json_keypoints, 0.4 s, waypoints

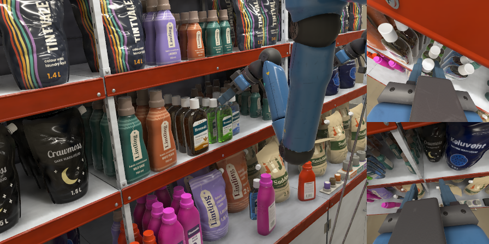R 546 -209 569, 72 35 -60, 44 -90 0, 57. L 487 286 530, 55 53 -64, 69 -72 0, 30. Base. Camera -627 782 810, 92 -27 -28, -31 -95 -8
{"right": {"points": [460.0, -251.3, 641.3, 529.0, -174.7, 568.9, 562.9, -243.3, 569.1]}, "left": {"points": [420.8, 221.4, 606.8, 504.6, 267.4, 529.9, 469.9, 303.6, 530.1]}, "base": [0.0, 0.0, 0.000]}

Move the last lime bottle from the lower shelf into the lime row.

{"right": {"points": [460.0, -251.7, 641.3, 528.9, -175.1, 568.9, 562.9, -243.7, 569.1]}, "left": {"points": [434.3, 228.1, 591.5, 525.3, 268.3, 514.3, 470.5, 321.1, 514.7]}, "base": [0.2, -0.1, 0.000]}
